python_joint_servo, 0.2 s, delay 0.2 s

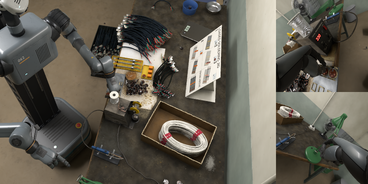R joints -6 64 -15 131 26 -49 41, 528 -266 955, 26 5 -96, 94 20 26, 0, tips 35 77 94, 30 110 120, 6 40 64, -13 37 60. L joints -29 27 -10 129 24 -57 -5, 390 268 782, 0 0 -100, -94 34 0, 0, tips 15 -38 123, 24 -55 125, 6 -45 64, -14 -42 57. Torso joints 677. Base. Camera 1079 -409 2322, -32 44 -84, 76 64 4
right.servo_j([-0.098, 1.114, -0.268, 2.293, 0.447, -0.848, 0.713])
right.gripper.move(0.000)
right.move_thumb(0.035, 0.077, 0.094)
right.move_index(0.030, 0.110, 0.120)
right.move_middle(0.006, 0.040, 0.064)
right.move_ring(-0.013, 0.037, 0.060)
left.servo_j([-0.501, 0.479, -0.171, 2.244, 0.417, -0.994, -0.086])
left.gripper.move(0.000)
left.move_thumb(0.015, -0.038, 0.123)
left.move_index(0.024, -0.055, 0.125)
left.move_middle(0.006, -0.045, 0.064)
left.move_ring(-0.014, -0.042, 0.057)
torso.move(0.677)
base.move(0.000, 0.000, 0.000)

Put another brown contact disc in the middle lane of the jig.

right.move_thumb(0.035, 0.077, 0.095)
right.move_middle(0.006, 0.041, 0.065)
left.servo_j([-0.501, 0.480, -0.170, 2.249, 0.418, -0.999, -0.084])
left.gripper.move(0.004)
left.move_thumb(0.018, -0.031, 0.124)
left.move_index(0.024, -0.058, 0.125)
left.move_middle(0.006, -0.044, 0.073)
left.move_ring(-0.013, -0.041, 0.065)
